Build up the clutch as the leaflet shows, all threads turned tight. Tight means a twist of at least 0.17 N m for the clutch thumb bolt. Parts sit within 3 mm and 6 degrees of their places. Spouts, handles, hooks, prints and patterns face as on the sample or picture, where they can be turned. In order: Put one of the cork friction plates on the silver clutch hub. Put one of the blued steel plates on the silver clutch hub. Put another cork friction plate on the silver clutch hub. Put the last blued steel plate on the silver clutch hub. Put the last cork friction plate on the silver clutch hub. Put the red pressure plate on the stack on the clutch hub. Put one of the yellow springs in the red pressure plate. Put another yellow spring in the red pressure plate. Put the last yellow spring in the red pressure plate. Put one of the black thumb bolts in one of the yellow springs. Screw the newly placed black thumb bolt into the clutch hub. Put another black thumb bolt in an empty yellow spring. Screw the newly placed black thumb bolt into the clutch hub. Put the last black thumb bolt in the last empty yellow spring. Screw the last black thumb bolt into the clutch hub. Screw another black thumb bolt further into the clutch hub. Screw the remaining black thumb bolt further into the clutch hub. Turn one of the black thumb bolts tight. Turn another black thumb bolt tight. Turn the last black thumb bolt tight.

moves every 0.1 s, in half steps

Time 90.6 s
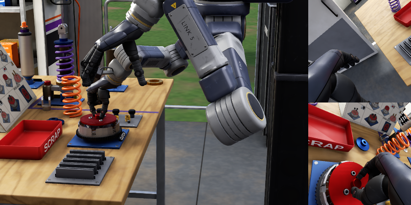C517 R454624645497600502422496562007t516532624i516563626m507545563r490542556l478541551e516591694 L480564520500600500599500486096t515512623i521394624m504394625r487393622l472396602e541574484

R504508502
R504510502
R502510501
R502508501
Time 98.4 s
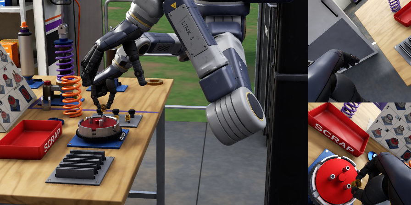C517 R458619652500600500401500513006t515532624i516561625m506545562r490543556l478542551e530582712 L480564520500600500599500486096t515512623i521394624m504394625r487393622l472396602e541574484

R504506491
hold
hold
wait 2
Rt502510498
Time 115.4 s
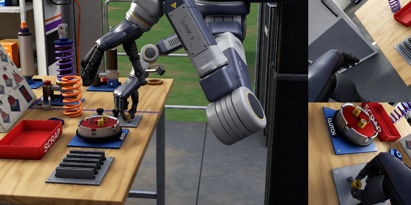C517 R475639685500600500420500440006t515531624i515560626m506544573r490540565l479539558e563561727 L480564521500600500599500486096t515512623i521394624m504394625r487393622l472396602e541574484

R502498501t501513496i502488496m500500497r500500497l501500497
R503492499500498500500m500500497r500500497
R501482498t501512497i502489497m500500497r500500497l500500498e498488504
R500466496499496502500m500500497r500500497l500500498e495476507
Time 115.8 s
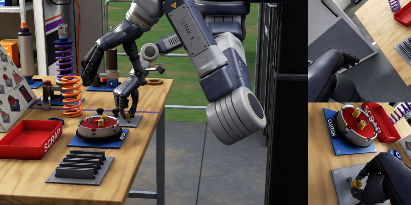C517 R475637685500600500421500439005t515532624i516560626m506544569r490540561l479539555e563560728 L480564521500600500599500486096t515512623i521394624m504394625r487393622l472396602e541574484

R497452490500494500500e494470508
R491438479500492500500m500500497r500501497l500501498e484466508
R483432467500492500500
R473440454500492500500m500500497l500501498
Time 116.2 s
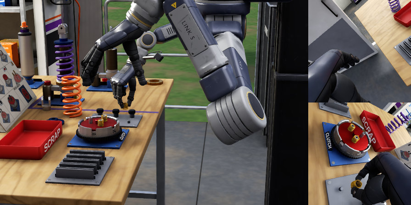C517 R473625681500600500424500435005t515532624i516560626m506544566r490541558l479540553e560553730 L480564521500600500599500486096t515512623i521394624m504394625r487393622l472396602e541574485

R463454444500492500500m500500497r499501498
R452470433500492500500e416482498
R443482429500492500500e404486491
R442488426499492502500m500501499r500502499l500501499
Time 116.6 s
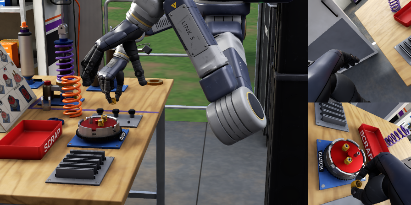C517 R462617667500600500429500430005t515532624i516560626m507544563r490541557l478540551e542549729 L480564521500600500599500486096t515512623i521394624m504394625r487393622l472396602e541574484

R444492427501492503500
R449498434501494503500
R459502442500496500500e430500471
R471508454
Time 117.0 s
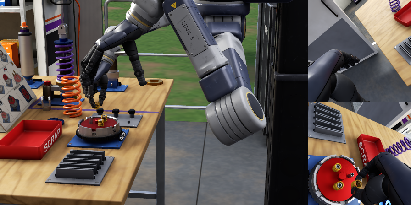C517 R451617652500600500432500427006t515532624i516560626m507545562r490543556l478541551e524549723 L480564520500600500599500486096t515512623i521394624m504394625r487393622l472396602e541574484

R481512466499498502500
R489510478
R496506490
R500502496
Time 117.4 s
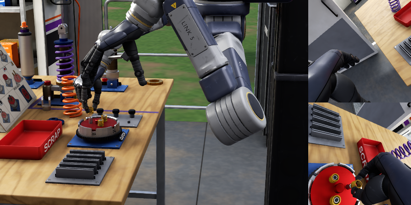C517 R448619646500600500433500426006t515532624i516560626m507545562r490543556l478541551e518551720 L480564520500600500599500486096t515512623i521394624m504394625r487393622l472396602e541574484

hold
hold
hold
R502500501
R502502501
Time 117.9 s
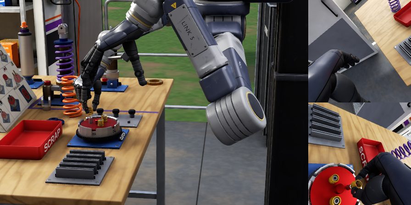C517 R448620646500600500433500426006t515532624i516560626m507545562r490543556l478541551e518551720 L480564520500600500599500486096t515512623i521394624m504394625r487393622l472396602e541574484

R502506501
R502508501t502512497
R502510501
R502510501
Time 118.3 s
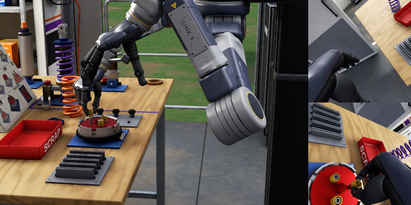C517 R448622646500600500433500426006t516532625i516561626m507545562r490543556l478541551e518552720 L480564520500600500599500486096t515512623i521394624m504394625r487393622l472396602e541574484

R502508501
R502508501
R502510501
R502510501
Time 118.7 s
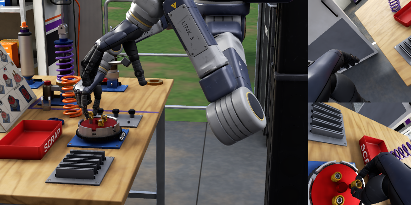C517 R448624646500600500433500426006t516532625i516561626m507545562r490543556l478541551e518554719 L480564520500600500599500486096t515512623i521394624m504394625r487393622l472396602e541574484

R502508501
R502508501
R502510501t501506498i501494498e496498498
R500508500t500499500i500499500e496498498
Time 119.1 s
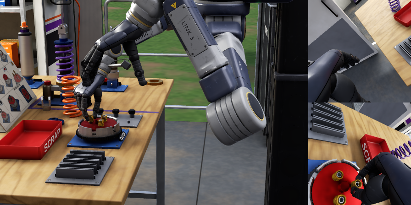C517 R447626646500600500433500426006t516532625i516561626m507545562r490543556l478541551e518554719 L480564520500600500599500486096t515512623i521394624m504394625r487393622l472396602e541574484

R500506500t500498500i500502500
Rt500498500i500503500
Rt500497500i500504500
Rt500495500i500506500m500500502r500499502l500499501
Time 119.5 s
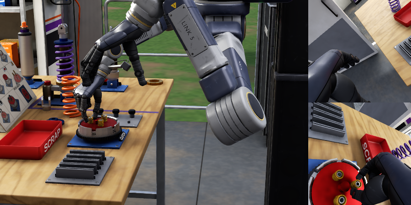C517 R447627646500600500433500426011t516528625i516565626m507545562r490543556l478541551e518555719 L480564520500600500599500486096t515512623i521394624m504394625r487393622l472396602e541574484

Rt499497500i499504500m500497504r500497503l501498505
Rm500498507r500499505l500499504
Rm500498508r500499503l500499503
Rm500500505r500501504l500499505
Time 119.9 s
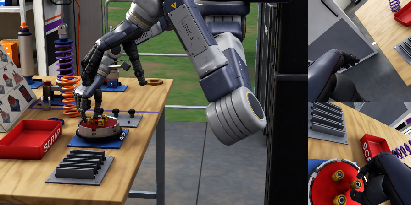C517 R447627646500600500433500426014t515526625i515568626m507543570r490541560l478540555e518555719 L480564520500600500599500486096t515512623i521394624m504394625r487393622l472396602e541574484

Rm500501504r500499505l501499504
R502496501m500500502r500499505l501500504
R504490502m500500502
R503480503m499500502
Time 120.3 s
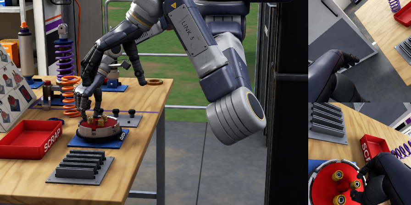C517 R447625646500600500433500426014t515526625i515568626m507543573r490540566l479539560e518554719 L480564520500600500599500486096t515512623i521394624m504394625r487393622l472396602e541574484

R503468508
R502462516
R502460522
R503466523
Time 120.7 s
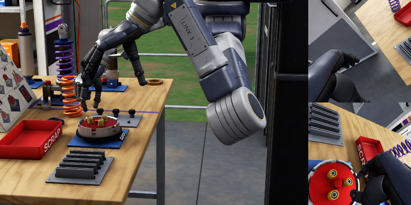C517 R447617650499600500433499426014t515526625i515568626m506543574r490540566l479539560e520551721 L480564520500600500599500486096t515512623i521394624m504394625r487393622l472396602e541574484

R502476522
R502488516e507490505
hold
hold
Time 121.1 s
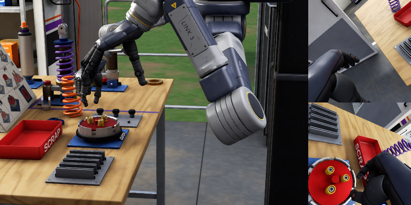C517 R448615652500600500433500426014t515526625i515568626m506543574r490540566l479539560e522549722 L480564520500600500599500486096t515512623i521394624m504394625r487393622l472396602e541574484

hold
Rt500499500i500501500
Rt500491502i500511502m500501510
Rt499478501i501523501m499514534
Rt500469500i504531499m498544548
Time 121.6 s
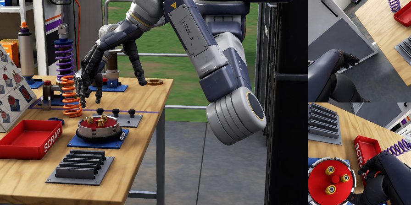C517 R448615652500600500433500426038t515512626i516584628m505547597r490540566l479539560e522549722 L480564520500600500599500486096t515512623i521394624m504394625r487393622l472396602e541574485

Rt500472497i508526497m499558539
Rt501481497i506516497m501543519
Ri505506498m502524501
Rt500496499i502502499m502511499
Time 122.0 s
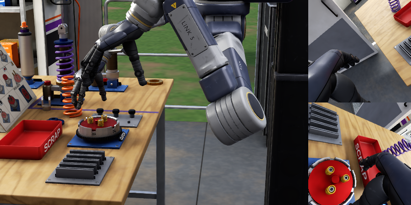C517 R448615652500600500433500426096t515489623i523604625m506600625r490540566l479539560e522549722 L480564520500600500599500486096t515512623i521394624m504394625r487393622l472396602e541574485

hold
hold
hold
R501498507500502500500t500507502i500495500m500492500
R503500514500506500500t500512502i500491500m500488500
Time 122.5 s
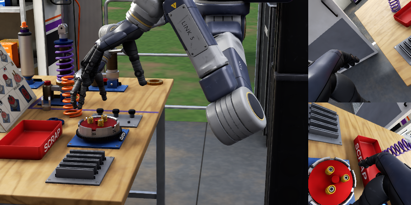C517 R448615653500600500432500426096t515489623i523600626m506605625r490540566l479539560e523549722 L480564520500600500599500486096t515512623i521394624m504394625r487393622l472396602e541574485

R505500524500512500500t500511501m500488500
R508500534500516500500t500511500m500488500
R509502542500518500500t500509499i500494498m500488500
R508502549500520500500t500510500i500491500m500488500e530492512
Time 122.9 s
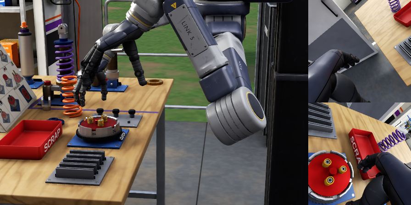C517 R448616660500600500425500434071t515503625i523591626m506588625r490540566l479539560e528548725 L480564520500600500599500486096t515512623i521394624m504394625r487393622l472396602e541574485

R509502551500522500500t500511500i500489500m500488500e531488513
R509502551500522500500t500512500i500488500m500488500e533488514
R510502549500522500500t500510500i500489500m500495500
R507500551502522501500t500508500i500495500m500495500
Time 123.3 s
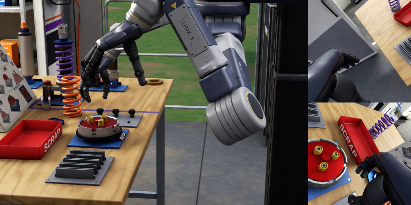C517 R450616671500600500415500448044t515517624i523576626m506574625r490540566l479539560e535546728 L480564520500600500599500486096t515512623i521394624m504394625r487393622l472396602e541574484

R507500551500522500500t500502500i500496500m500498500
R509502551500522500500t500503500
R509504551500522500500t500503499i500496499m500498499
R508504549500522500500t500502500i500499500m500499500e520490504
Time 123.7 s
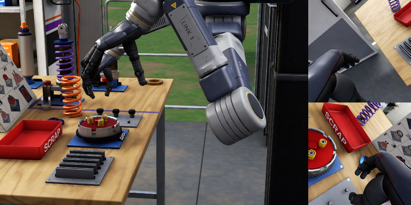C517 R452617683500600500407500463036t515521624i523572625m506572625r490540566l479539560e542546729 L480564520500600500599500486096t515512623i521394624m504394625r487393622l472396602e541574484

R504508547500522500500
R501512546502522501500m500501500
R498520542502522501500m500501500
R495524539500522500500
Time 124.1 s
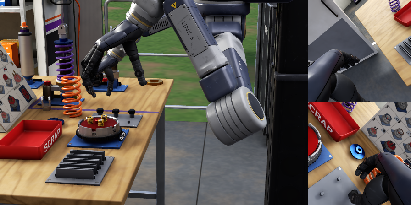C517 R451620693500600500402500480036t515522625i523572626m506572625r490540566l479539560e545546730 L480564520500600500599500486096t515512623i521394624m504394625r487393622l472396602e541574484

R494530536500522500500
R493534532500518500500
R495536524500514500500
R496538516502510501500e489518495
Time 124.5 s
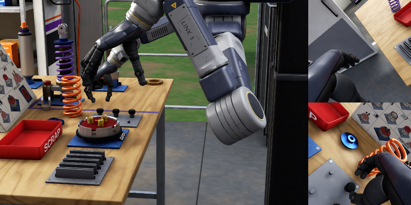C517 R450627700500600500400500494036t515522625i523572626m506573625r490540566l479539560e545551729 L480564521500600500599500486096t515512623i521394624m504394625r487393622l472396602e541574484

R496538509e489518495
R498534504
R500528500500500500500
R501520498
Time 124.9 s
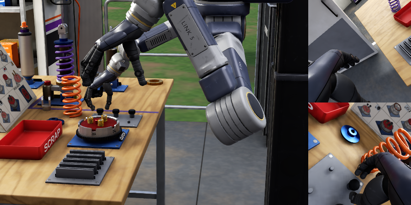C517 R449635701500600500400500496036t515522625i523572626m506573625r490540566l479539560e544556728 L480564521500600500599500486096t515512623i521394624m504394625r487393622l472396602e541574484

R503512499
R502506501
hold
hold
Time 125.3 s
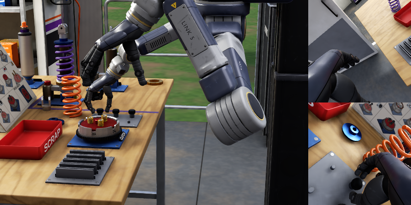C517 R449637701500600500400500496036t515522625i523572626m506573625r490540566l479539560e544557728 L480564521500600500599500486096t515512623i521394624m504394625r487393622l472396602e541574484

hold
Rt500505500i500494500m500495500
hold
Rt500505500i500494500
Rt500505500i500494500m500495500
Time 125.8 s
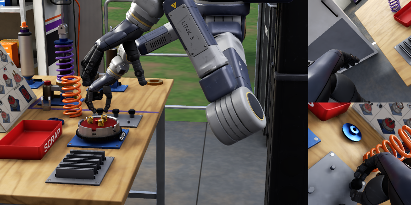C517 R449637701500600500400500496025t515527625i523566626m506568625r490540566l479539560e544557728 L480564521500600500599500486096t515512623i521394624m504394625r487393622l472396602e541574484

Rt500505500i500494500
Rt500505500i500494500m500495500
Rt500500499i500499499m500495500
Rt500499499i500500499m500495500
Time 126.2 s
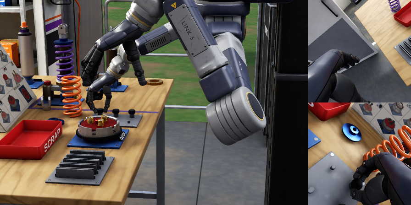C517 R449637701500600500400500496020t515528625i524562626m506563626r490540566l479539560e544557728 L480564521500600500599500486096t515512623i521394624m504394625r487393622l472396602e541574484

Rt500506499i500496499m500499500
Rt501513498i499493499m500499499r500500498l500500498
Rt501512498r500500497l501500497
Rt501512497m500497498
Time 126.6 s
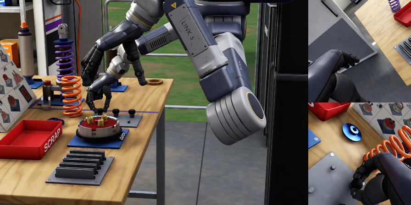C517 R449637701500600500400500496018t515530625i524562626m506563625r490540564l479539557e544557728 L480564520500600500599500486096t515512623i521394624m504394625r487393622l472396602e541574484

R502498501i499493498m500495498r500500497l501501497
R502492501i499492498r500500497
R502482496500498500500t501512497l500500498
R501468492500496500500r500500497l500500498
